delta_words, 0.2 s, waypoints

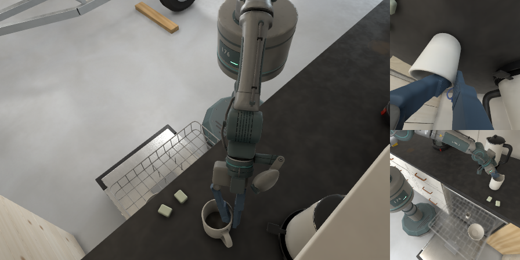R 55 718 198, -11 76 -65, 99 1 -16, 5. Camera 1738, -5 83 55, 100 6 0

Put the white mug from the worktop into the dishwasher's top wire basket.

R left 1 up 29 away 3 tipaway 0 close 5
